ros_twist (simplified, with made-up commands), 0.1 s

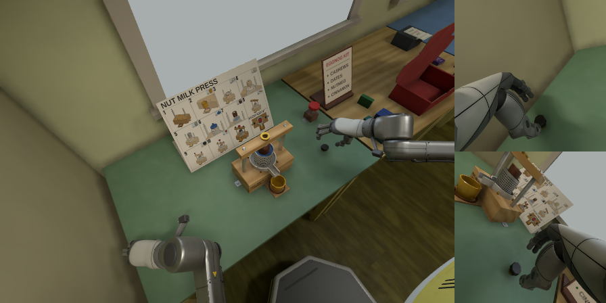R 544 -245 67, 28 0 -96, 80 54 24, 59, tips 13 14 134, 26 88 135, 7 89 135, -11 44 72. L 494 509 68, 23 15 -96, -43 -87 -24, 59, tips 12 -13 134, 26 -88 136, 7 -89 136, -11 -43 71. Base. Camera 238 307 789, 53 -20 -83, -46 -89 -7

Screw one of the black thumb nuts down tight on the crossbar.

right_twist: {linear: {x: 0.002, y: 0.005, z: -0.021}, angular: {x: -0.02, y: 0.25, z: 0.00}}
right_gripper: {position: 0.059}
right_thumb: {thumb_x: 0.000, thumb_y: 0.000, thumb_z: 0.000}
right_index: {index_x: 0.000, index_y: 0.000, index_z: 0.000}
right_middle: {middle_x: 0.000, middle_y: -0.009, middle_z: 0.000}
right_ring: {ring_x: 0.000, ring_y: 0.000, ring_z: 0.000}
left_twist: {linear: {x: 0.000, y: 0.000, z: 0.000}, angular: {x: 0.00, y: 0.00, z: 0.00}}
left_gripper: {position: 0.059}
left_thumb: {thumb_x: 0.000, thumb_y: 0.000, thumb_z: 0.000}
left_index: {index_x: 0.000, index_y: 0.000, index_z: 0.000}
left_middle: {middle_x: 0.000, middle_y: 0.000, middle_z: 0.000}
left_ring: {ring_x: 0.000, ring_y: 0.000, ring_z: 0.000}
cmd_vel: {linear: {x: 0.000, y: 0.000}, angular: {z: 0.00}}
